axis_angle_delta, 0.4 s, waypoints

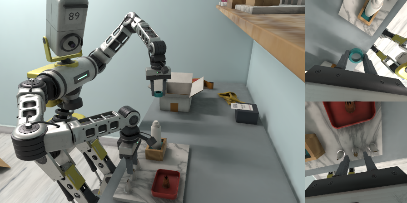R 431 -222 75, 0 0 -100, 8 -100 0, 43. L 437 111 239, 0 0 -100, -92 -39 0, 41. Base. Camera 713 -821 632, -28 87 -41, 95 30 -2

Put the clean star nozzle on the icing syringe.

right position: -0.1 0.0 -4.5
left position: 0.0 0.0 0.0; gripper: 0.1
base: 0.0 0.0 0.0
